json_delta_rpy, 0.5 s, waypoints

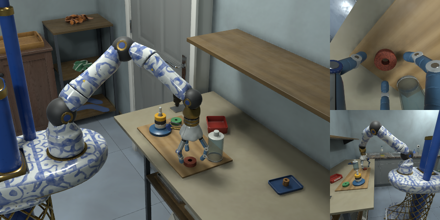R 501 -220 52, 0 0 -100, 95 31 0, 79, tips 0 -48 146, 41 24 146, -41 24 146. Base. Camera -144 -1365 982, 37 79 -48, 91 -42 0

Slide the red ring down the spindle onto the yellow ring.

{"arm": {"position": {"x": 0.4, "y": 1.3, "z": -15.1}, "rotation": {"roll": -0.3, "pitch": 0.0, "yaw": -0.4}, "grip": 0.43, "thumb": {"thumb_x": 0.0, "thumb_y": 12.1, "thumb_z": 0.0}, "index": {"index_x": -10.0, "index_y": -6.1, "index_z": 0.0}, "middle": {"middle_x": 10.0, "middle_y": -6.0, "middle_z": 0.0}}, "base": {"forward": 0.5, "left": -0.2, "turn_left": 0.0}}
